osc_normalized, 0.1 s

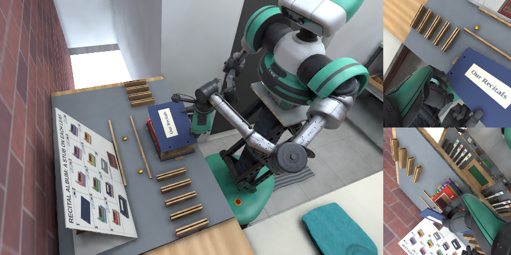R 429 -103 129, 100 1 9, 9 -26 -96, 0, tips 15 39 124, 24 51 125, 5 53 125, -10 43 56, -22 42 51. L 430 5 154, -17 -62 -77, -21 -74 64, 18, tips 15 -30 124, 24 -63 126, 6 -63 125, -10 -40 66, -21 -39 59. Base. Camera 757 578 868, -33 -59 -74, -92 38 11

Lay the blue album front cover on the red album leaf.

[0.013, 0.005, -0.020, 0.001, -0.039, 0.015, 1.00, 0.000, 0.000, 0.000, 0.000, 0.000, 0.000, 0.000, 0.000, 0.000, 0.000, 0.000, 0.000, 0.000, 0.000, 0.000, 0.003, -0.001, -0.058, 0.000, 0.000, 0.000, 0.74, -0.001, -0.025, 0.000, 0.001, 0.029, 0.000, 0.000, 0.029, 0.000, 0.000, 0.000, 0.000, 0.000, 0.000, 0.000, 0.000, 0.000, 0.000]
